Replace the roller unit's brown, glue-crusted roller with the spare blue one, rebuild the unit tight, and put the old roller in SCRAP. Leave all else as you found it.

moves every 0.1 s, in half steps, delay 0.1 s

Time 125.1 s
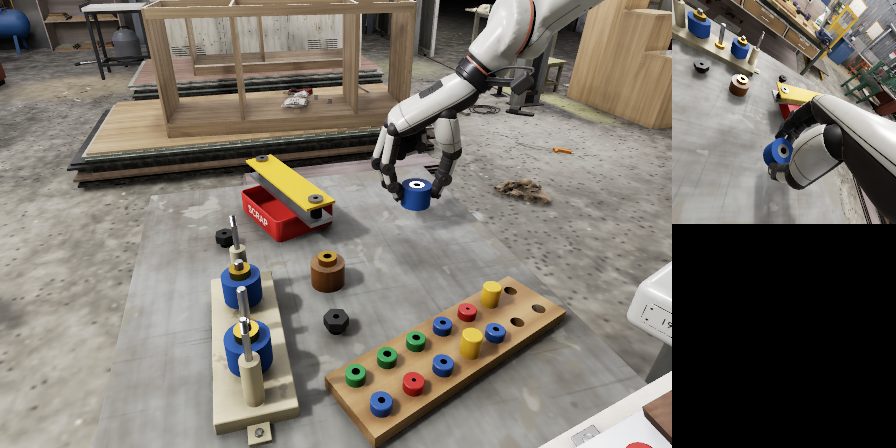C531 R530583421501600500400500506042t521530677i534594678m509594678r486560580l469559572e637465376

R427480421498490502500
R429482420498490502500
R429482418498490502500
R426482417498490502500
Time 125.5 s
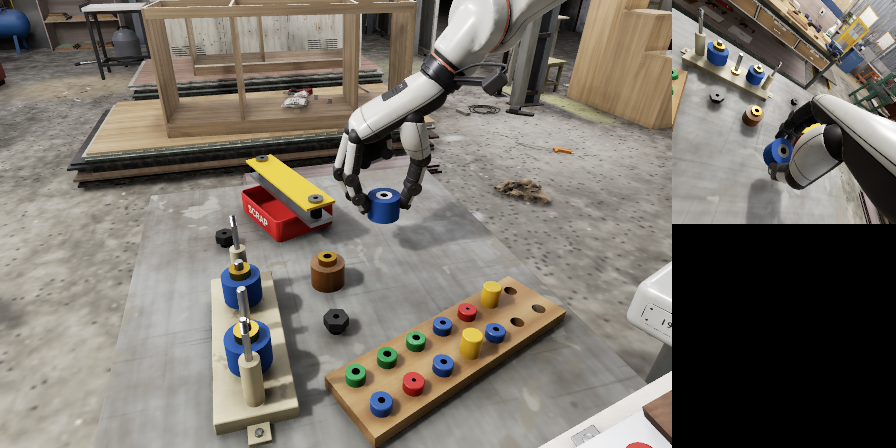C531 R514580403501600501400501498042t522530677i534594678m509594678r486560580l469559572e630466375

R427480419498488502500
R426480417498488502500
R427482419498490502500
R429482420496490503500
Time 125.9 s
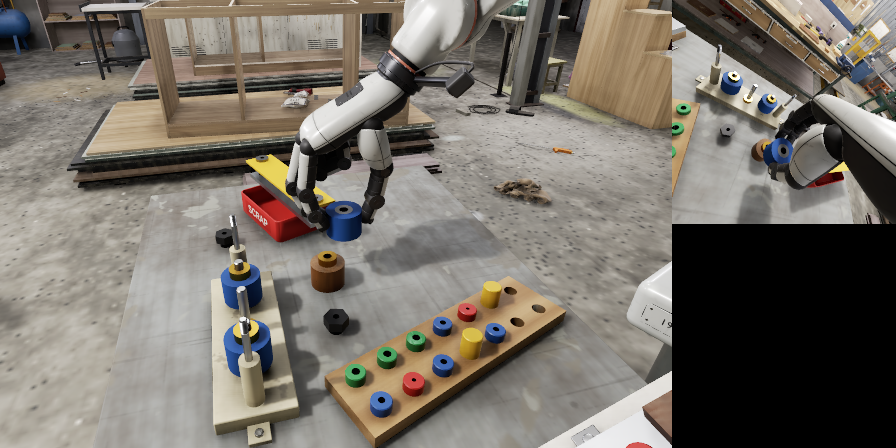C531 R498576385501600501401501490042t522530677i534594678m509594678r486560580l469559572e621468374

R427482419496490503500
R427482419498490502500
R429484420498488502500
R434486426498490502500
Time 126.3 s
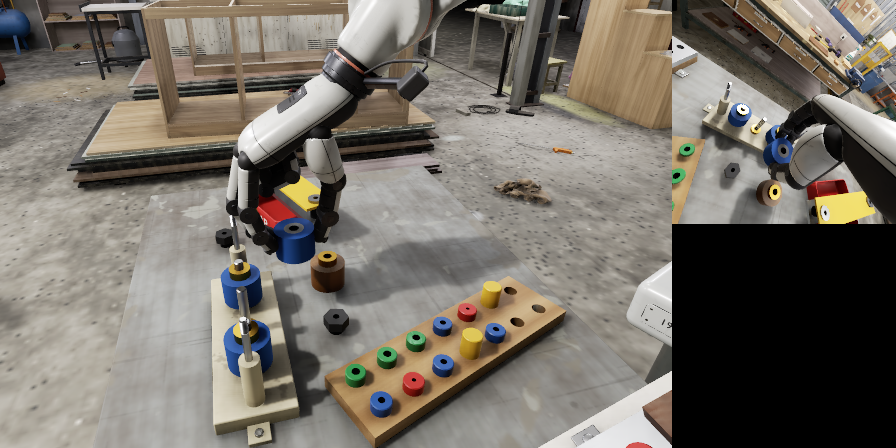C531 R482573367501600501402501482042t522530677i534594678m509594678r486560580l469559572e608473371

R445494440498494502500
R463502458499496504500
R484510479
R495506495498498502500
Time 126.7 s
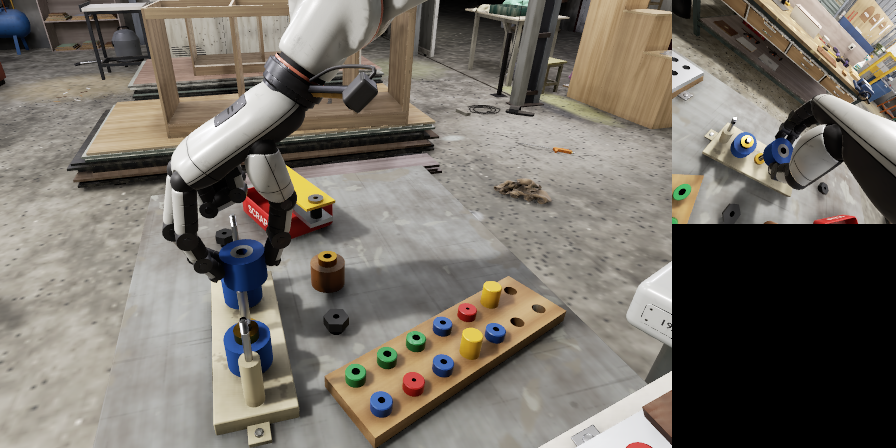C531 R471573355501600501403501477042t522530677i534594678m509594678r486560580l469559572e601477368

hold
R502498502
hold
hold
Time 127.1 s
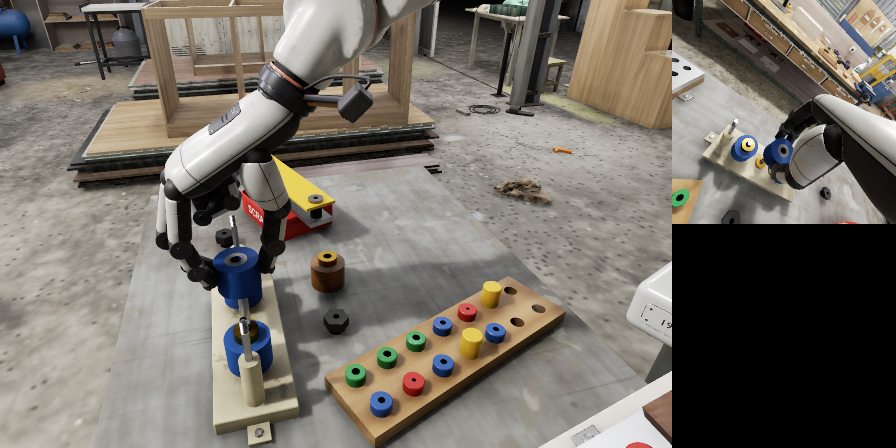C531 R470574355500600500403500476042t522530677i534594678m509594678r486560580l469559572e600478369

hold
R502496502
hold
R504496501
hold
R502496502
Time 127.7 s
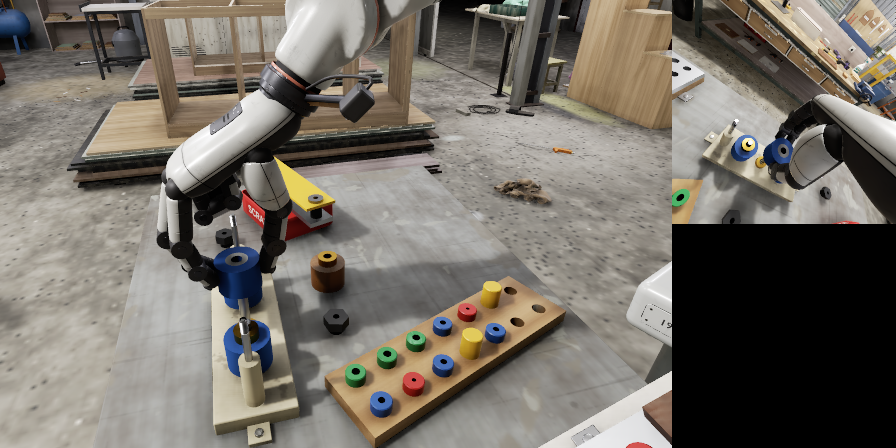C531 R471574355500600500403500477042t522530677i534594678m509594678r486560580l469559572e600477369

hold
R502500500
R502504500
R504506499
R504506501
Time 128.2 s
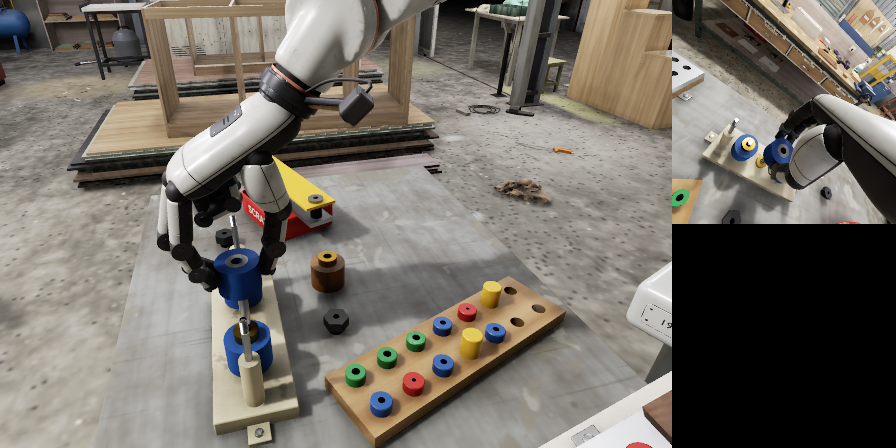C531 R471575355500600500403500477042t522530677i534594678m509594678r486560580l469559572e600478369

R502504502
R502506500
R502504500
hold
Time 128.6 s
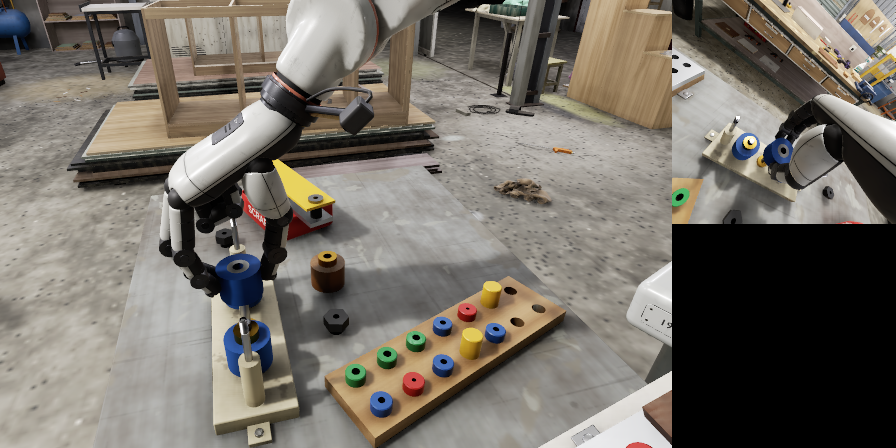C531 R471577355500600500403500476042t522530677i534594678m509594678r486560580l469559572e599478369

R502496502
hold
hold
R502512500
R502528500
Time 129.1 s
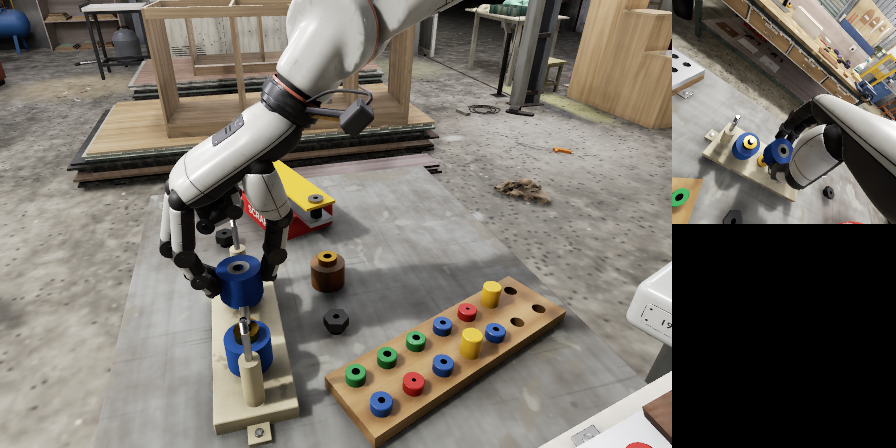C531 R470578355500600500403500477042t522530677i534594678m509594678r486560580l469559572e599478369

R504542499
R504544501t503519496i499490497r500501499
R502534500
R502522500
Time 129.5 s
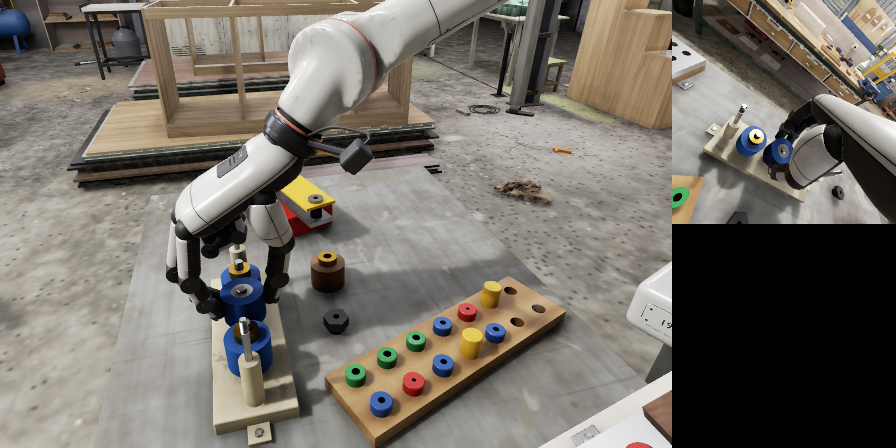C531 R471587355501600500403501476042t522530677i534593678m509594678r486561580l469559572e596480369

R504514499
R504510501
R502504500
R502500500
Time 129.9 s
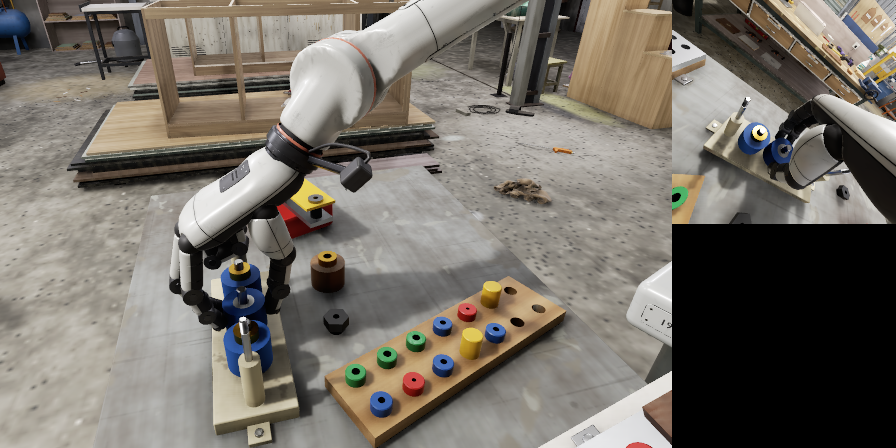C531 R471590355500600500403500476042t523530677i534594678m509594678r486561580l469559572e595481369

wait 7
R502498500t501515497i499493498m500493497
Rt500505499i500497499m500498499
Rt500499500i500501500m500501500
Rt500499500i500501500m500501500
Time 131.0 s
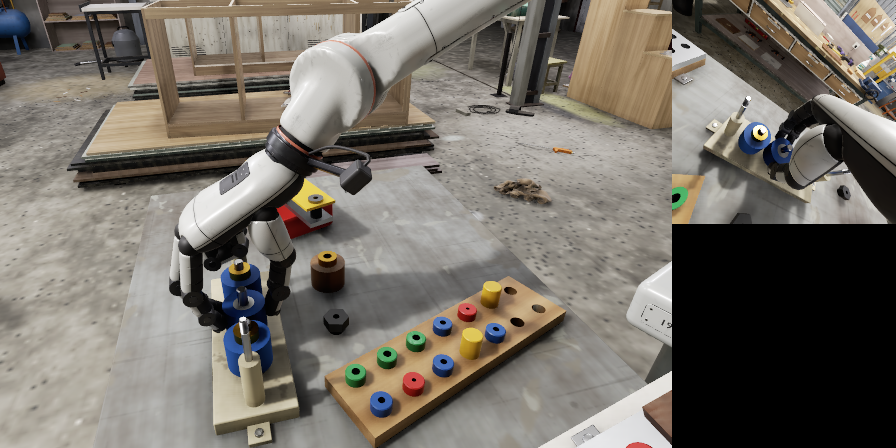C531 R471590355500600500403500476043t522529677i534594678m509594678r486561580l469559572e595481369

Rt500499500i500502500m500502500
Rt500498500i500502500m500502500
Rt500495500i500507500m500507500r500499502l500499502
Rt500490500i499514500m500514500r500500505
Rt499490500i499515500m500515500r500498505l501497507
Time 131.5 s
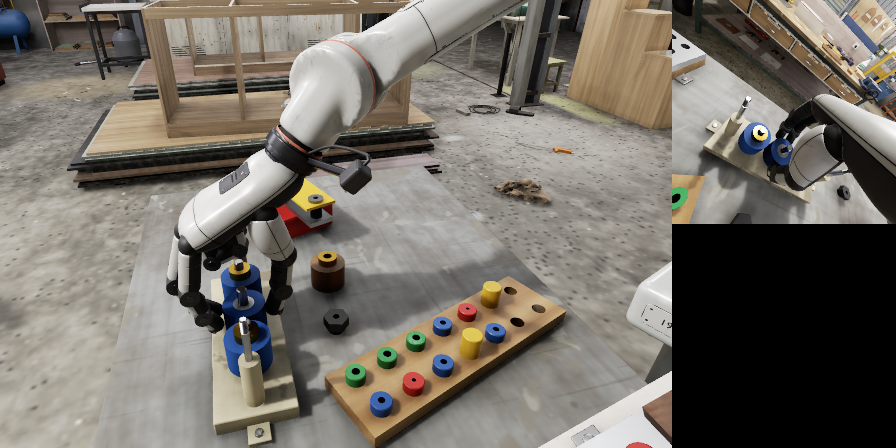C531 R471590355500600500403500476058t522523677i534603678m509603678r486560582l469558574e595481369

Rt499495500r500495506l501499504
Rt499500500r500496506l501498508
Rt500502500r500498505
R504496499l501499505
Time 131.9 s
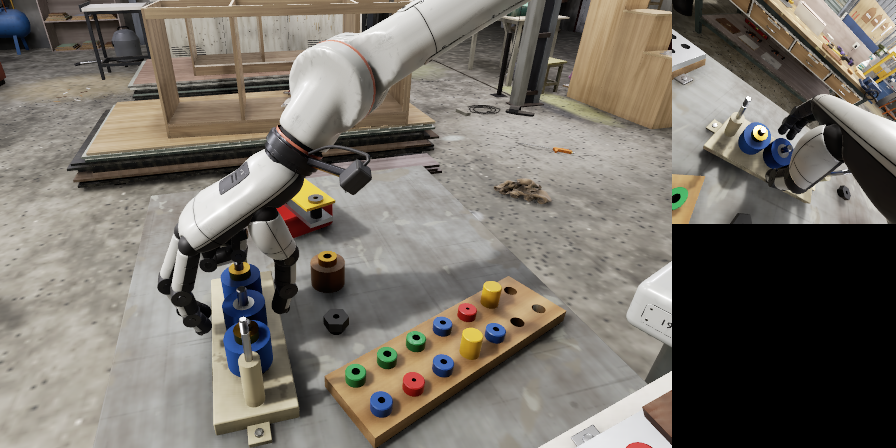C531 R471590355500600500403500476073t521519677i533612678m509613678r486556590l469556582e595481369

R504480499r500500503
R502462500
R502456502r500501502l500500501
R502464502r500501502
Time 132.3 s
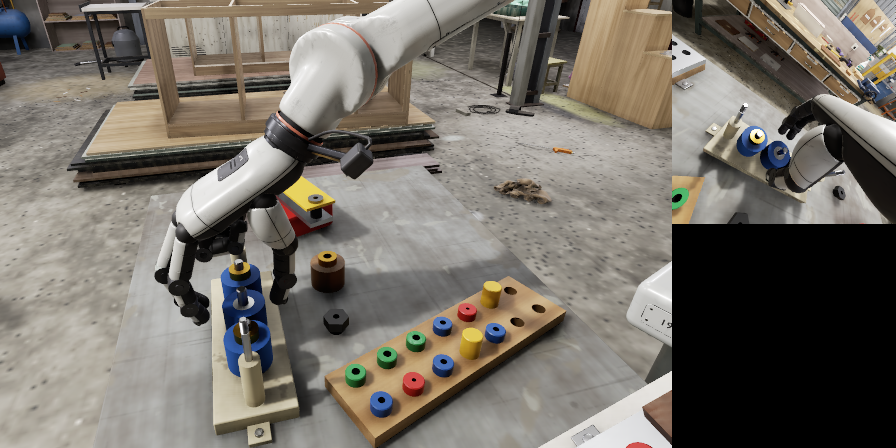C531 R471584355500600500403500476072t521519677i533612678m509613678r486556592l470556584e597479369

R502478500
hold
R502498500
hold
Ri500501500
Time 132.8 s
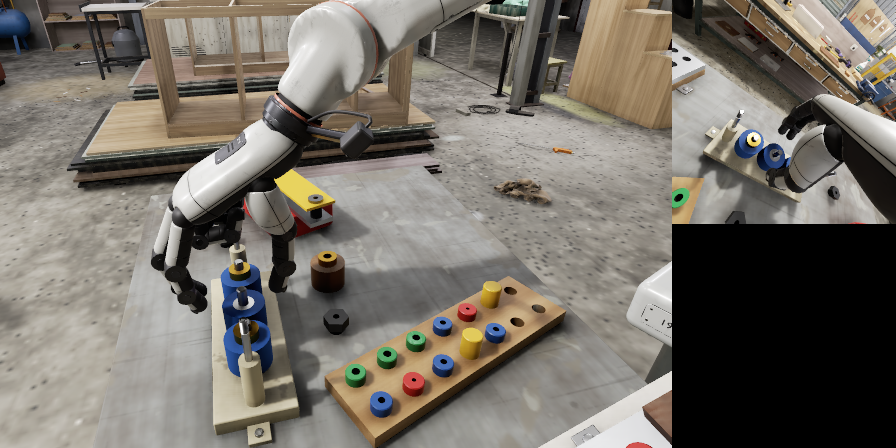C531 R471581355500600500403500477072t521519677i533613678m509613678r486557594l469556585e598479369

Rt500497501i499506502m499494497
Rt500486502i496517502m498470482
Rt500474500i493527500m498453455
Rt500471498i492528497m500459443
Rt500479497i492518496m501479454
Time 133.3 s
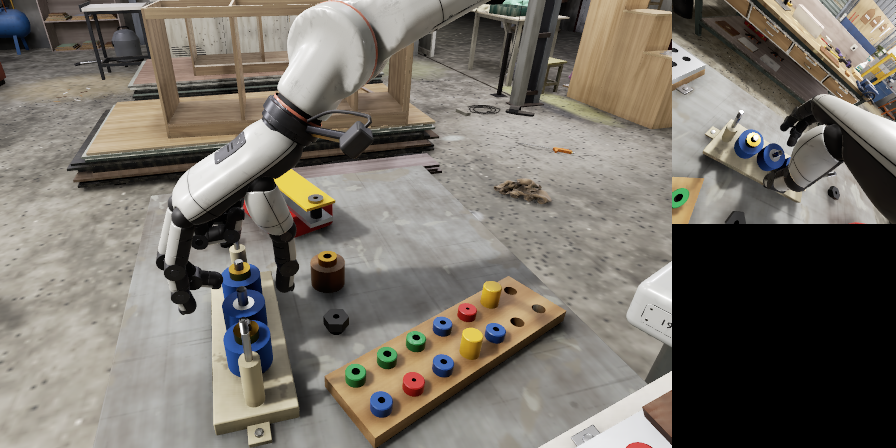C531 R471582355500600500403500477083t521500678i528636680m507572646r486557594l469556585e598479369

Rm502497473
Rt500497499m501500487
hold
hold
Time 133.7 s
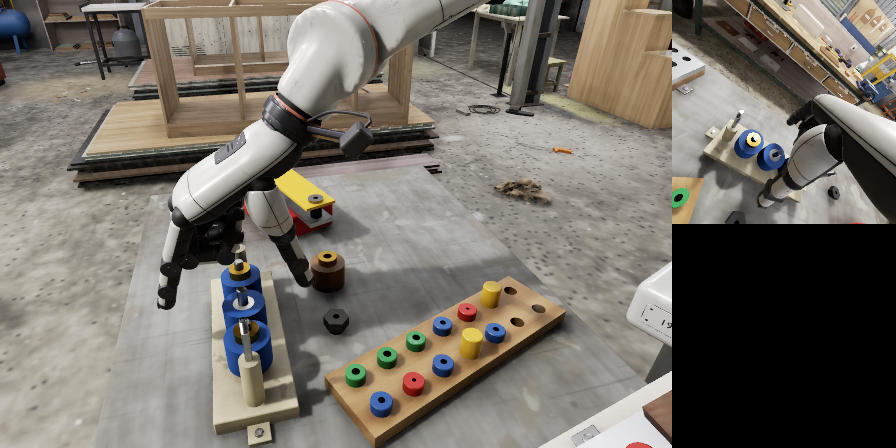C531 R471582355500600500403500477099t521485675i522648676m509562607r486557594l469556585e598479369

hold
hold
R510484508t500510502i500488502
R518470519t500516502i500482502
R532466538t500515501i500484501
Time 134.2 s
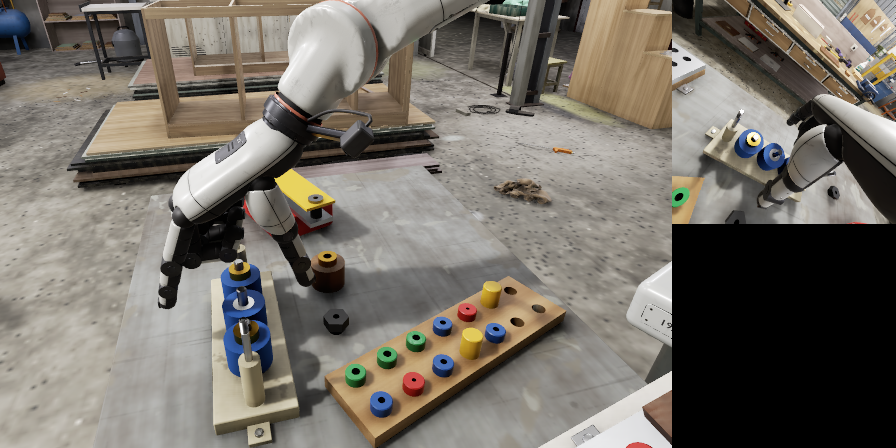C531 R472580356500600500403500476090t522490676i522641678m509562606r486557594l469556585e600477369

R543474553500498500500t500510500i500488500
R542484549500496500500t500509499i500488500
R535488540t500511500i500488500
R529492533500498498500t500511500i500488500
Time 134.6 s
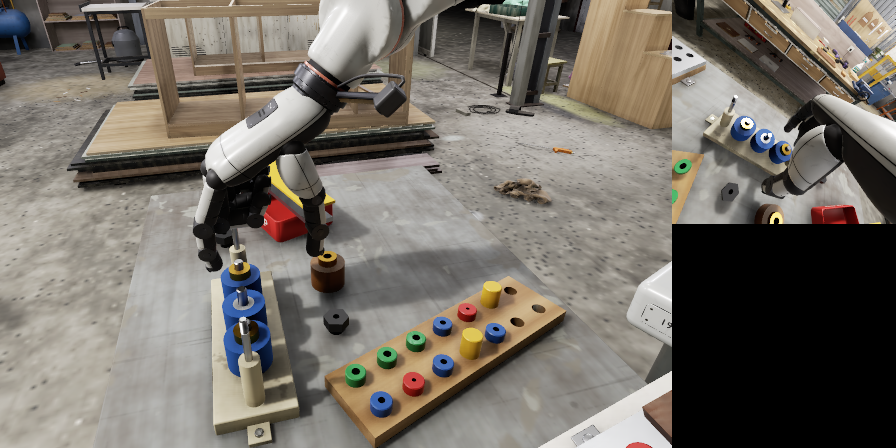C531 R480575366499600500403499475065t522506677i522622678m509562606r486557594l469556585e608473372

R529496531t500511500i500488491
R538498545500498498500t500510498i500488485
R551498561500496500500t500509494i502489480
R551498563t500509488i502490487
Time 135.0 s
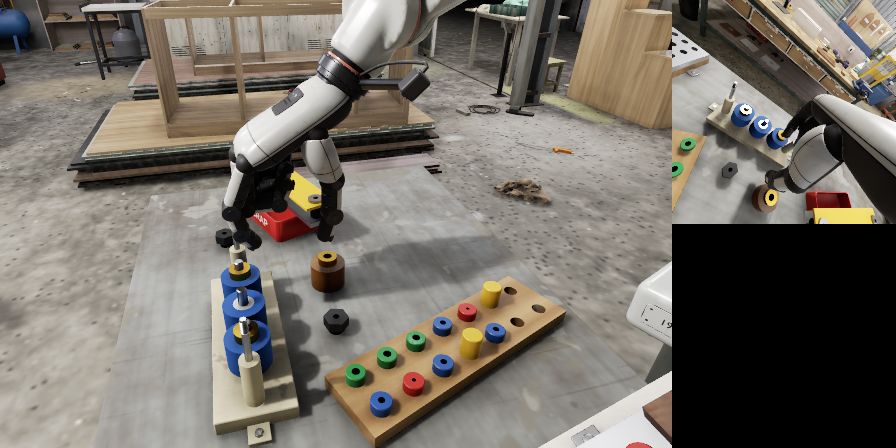C531 R487574375500600500404500473042t522520676i522605666m509562606r486557594l469556585e614471375

R545502550502498498500t501508484i502491494
R532506536502498498500t500504491i500497499
R521512524t501506490i500497500
R513530516t501510494
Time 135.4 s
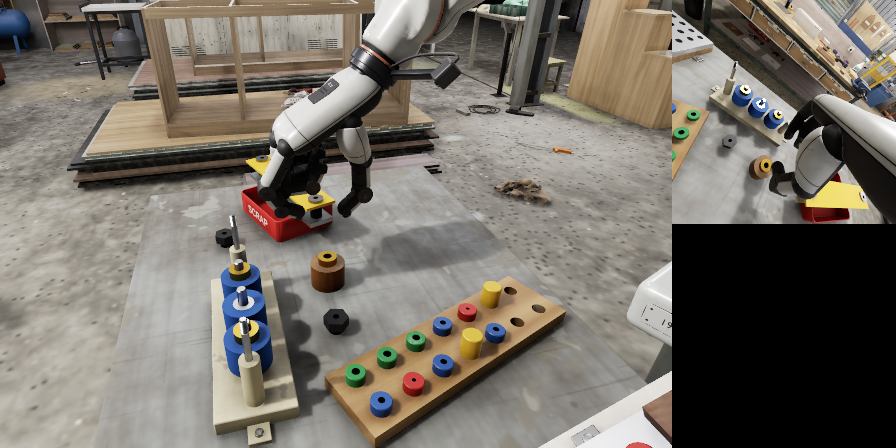C531 R495575385499600500404499472029t522529661i524596657m509562606r486557594l469556585e618469377

R510548510t499501501i500497499m500500499r500500499
R505548505t500502501i501494497m500500497r500501497l501500497
R504536501t501500498i500499500m500500501r499500500l501500500
R502518500m500500501r500500501
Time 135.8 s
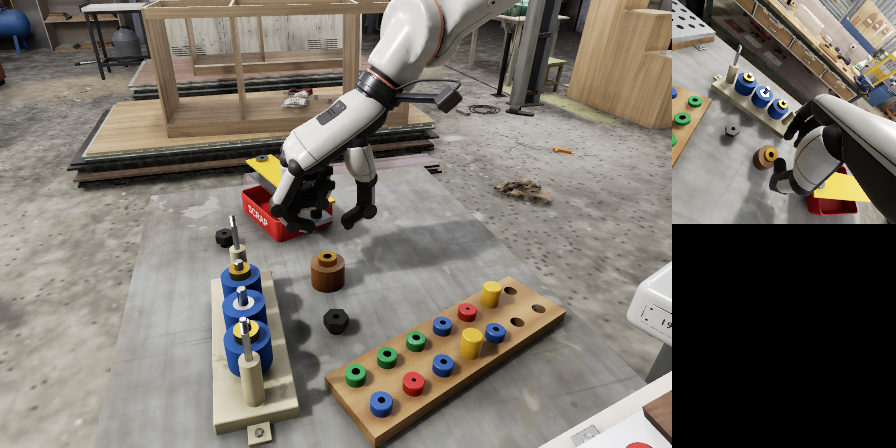C531 R497585387500600500404500472022t522534659i525592655m509562604r486557592l470556583e615471378

hold
Rt501504499
Rt500504500
hold
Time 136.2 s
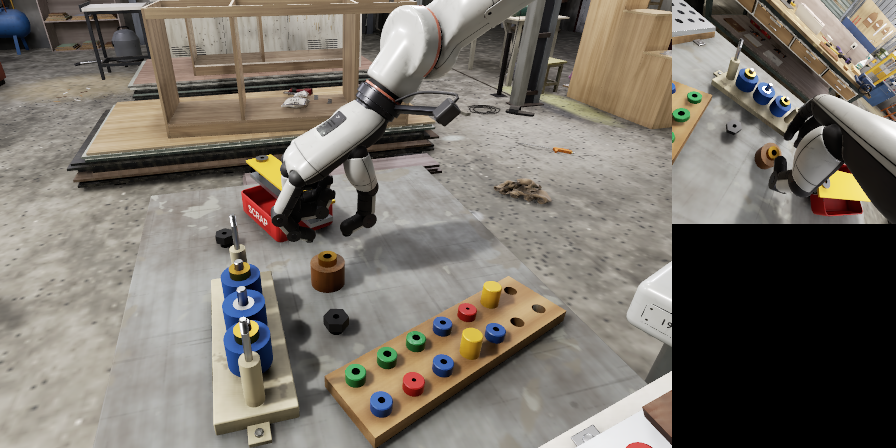C531 R497586387500600500404500472019t524537655i524594657m509561605r486557594l470555585e614471378

Rt500501500
R502500500
hold
hold
hold
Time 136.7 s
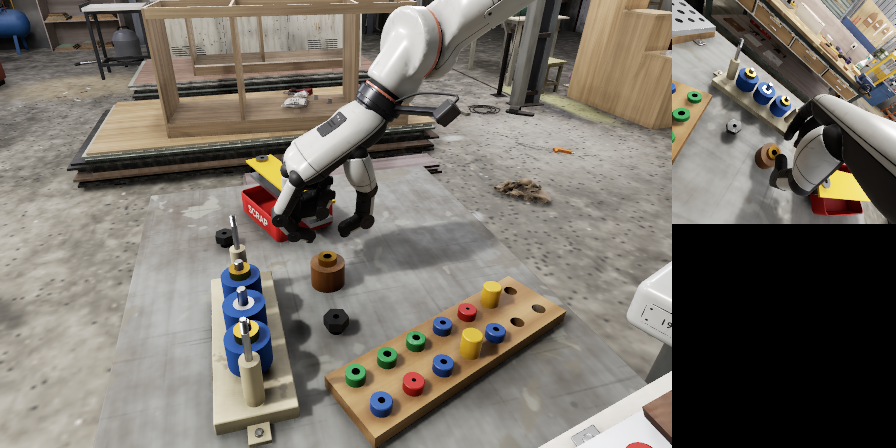C531 R497586387500600500404500472017t524539655i524594657m509561605r486557594l470555585e614471378

R502514498
R500530498
R500540500
R502540500
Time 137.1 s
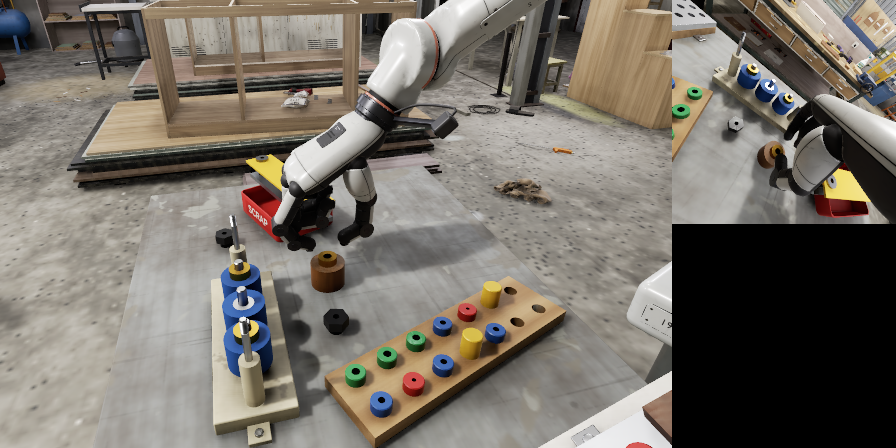C531 R496592387500600500404500472017t524539655i524594657m509561605r486557594l470555585e611472379

R502534500
R502522500
R502510500
hold
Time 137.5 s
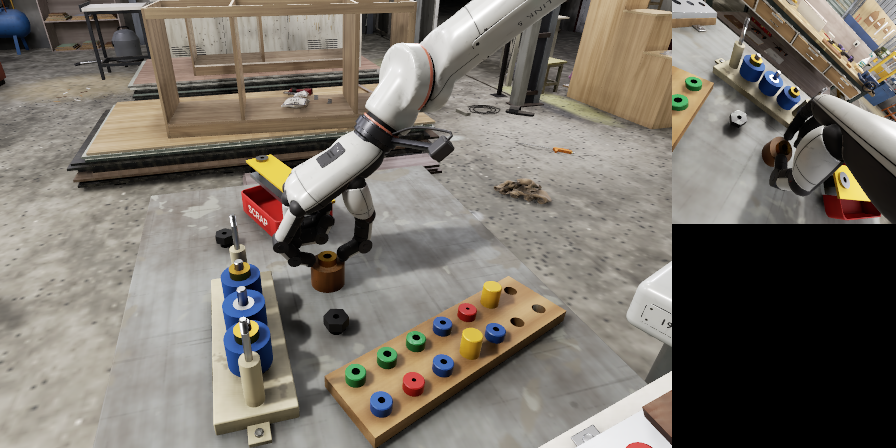C531 R496597387500600500404500472017t524539655i524593656m509561605r486557594l470555585e609473380

hold
Rt500502500i500498501
Rt500504500i500496501
Rt500504500
Rt500504500i500495500
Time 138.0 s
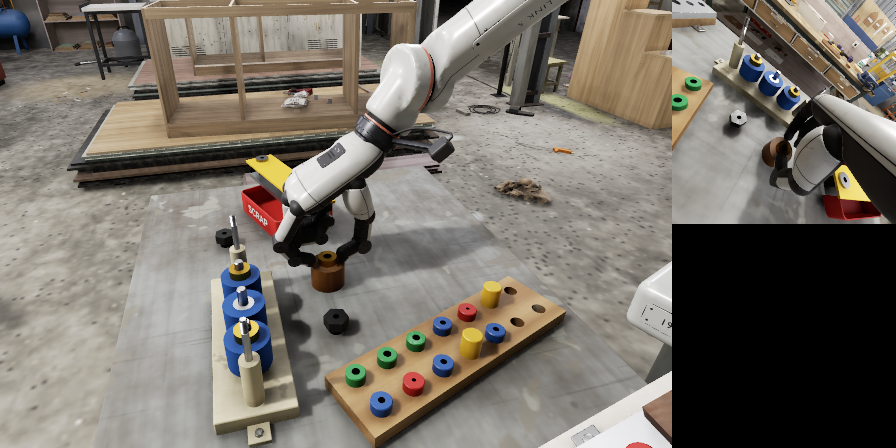C531 R496597387499600500404499472014t524542655i524592656m509561605r486557594l470555585e609473380

Ri501495500
Rt500499500i501495500
Rt500499499i500498499
Rt500502498i500497498m500500497r500500497l500500497
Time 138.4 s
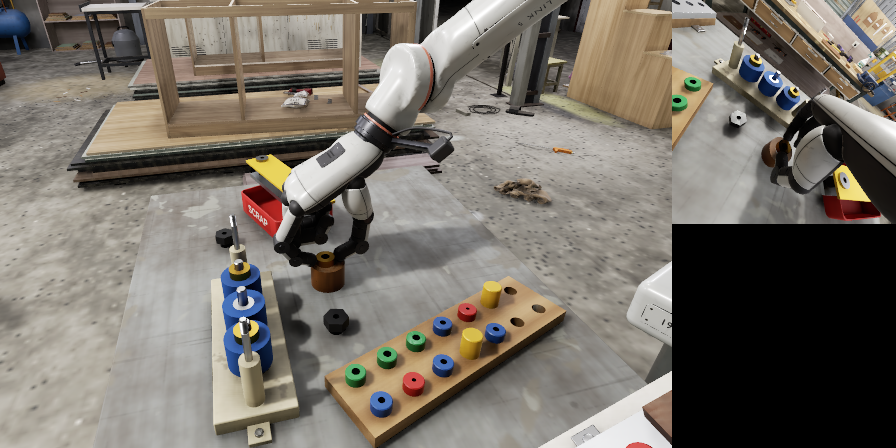C531 R496597387499600500404499472012t524543655i525590657m509561605r486557594l470555585e609473380

Rt501505498i501495498m500500495r500500496l501500496
Ri501496499r500500496
Rt501505499i501495499m500500495r500500496l501501496
R504494499m500500496r500500496
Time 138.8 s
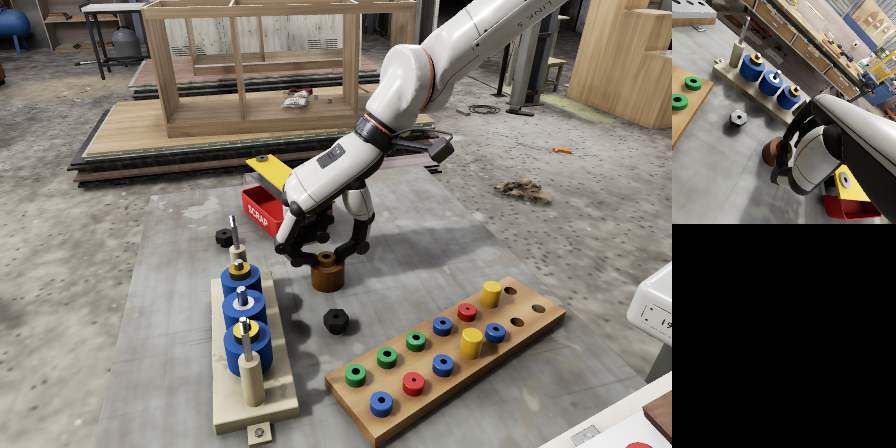C531 R496597387499600500404499472010t525544654i525589655m509561600r486557590l470556581e609473380

R504486499m500500496r500500496l501501497
R502476500t500505498m500500496r500501496l500501497
R502474500i500494498m500500496r499501496l500501497
R502482500m500500496r499501496l500501497
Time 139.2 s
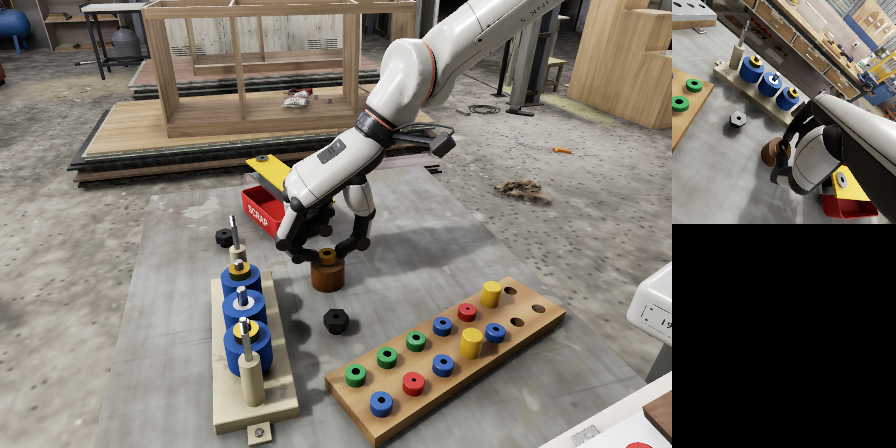C531 R496594387500600500404500472010t525544654i525589656m509562595r487557585l470557576e611472379

Rm500501496r499501497l500501497
hold
Rm500502498r500502498l500501498
R502496500
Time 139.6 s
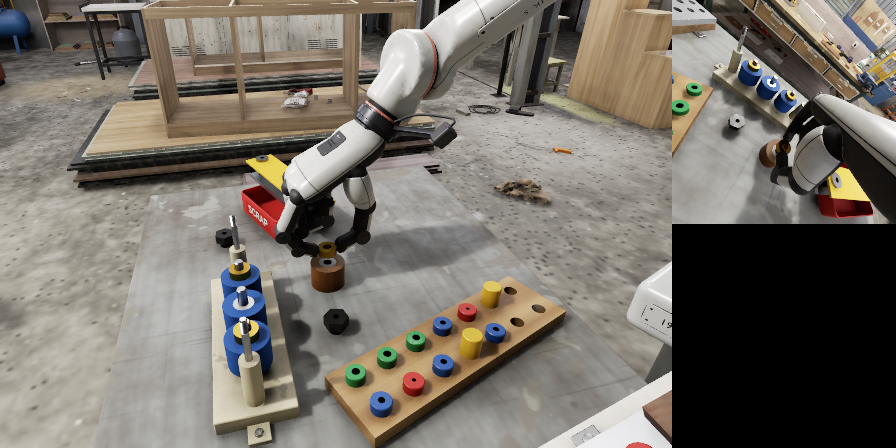C531 R497593387500600500404500472010t524544654i525588656m509563590r486559581l469559573e611472379

R497482495
R489470486m500500499r499502499
R475466466
R461470447500502500500
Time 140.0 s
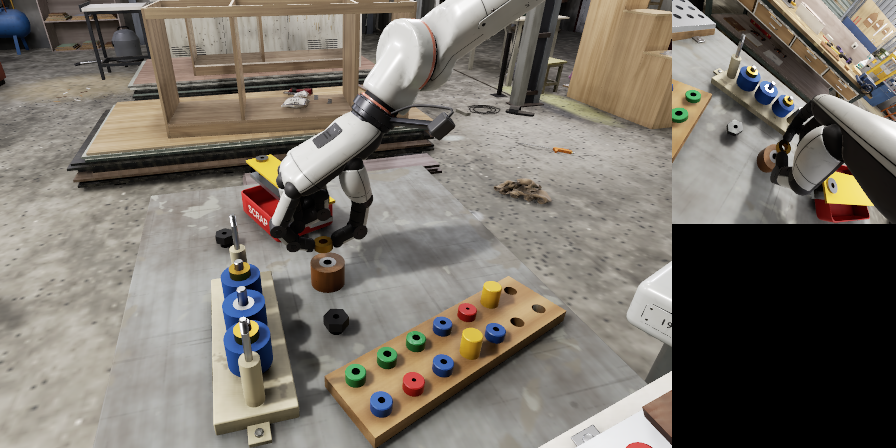C531 R494588384500600500404500472011t524544654i525588656m509564589r485561580l469559572e611472378

R448470435500504500500
R443470428500504500500
R442468426
R445472429500504502500
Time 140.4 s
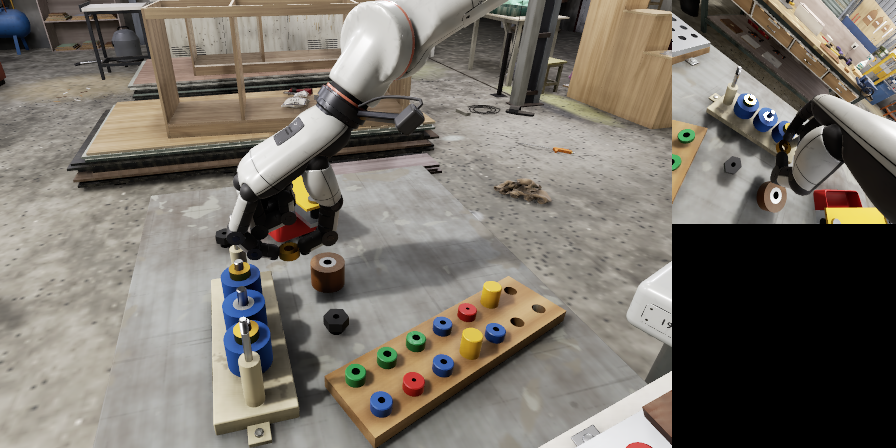C531 R481582368501600500403501474011t524544654i525588656m509564589r485561580l469559572e605475373

R456480444
R467488456498502502500
R478494470
R485500478
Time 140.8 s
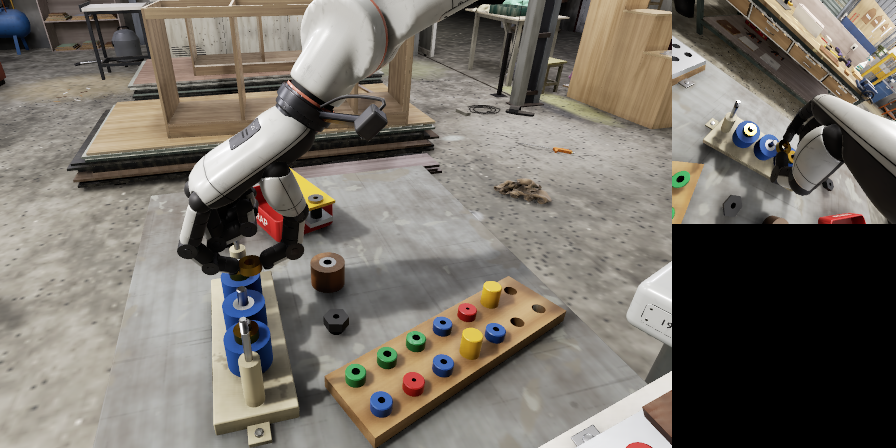C531 R473579358501600500403501476011t524544654i525588656m509564589r485561580l469559572e600477370

R491512487
R496520493
R499512496
hold
